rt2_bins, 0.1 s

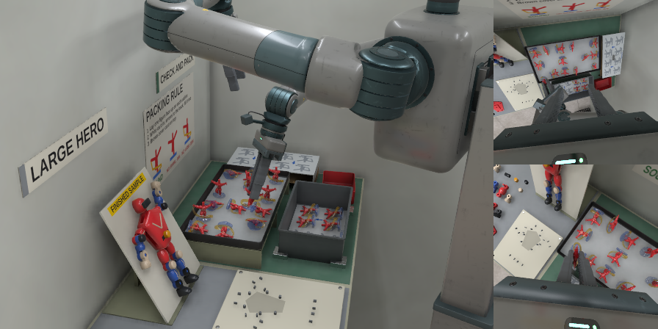R 479 17 192, 11 30 -95, 75 -65 -12, 13. L 596 -65 469, -11 -26 -96, 36 -91 20, 62. Base. Camera -278 1175 907, 51 -75 -41, -82 -57 2

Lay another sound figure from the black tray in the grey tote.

0 128 124 131 128 114 155 235 123 131 113 119 141 143 132 128 128 128
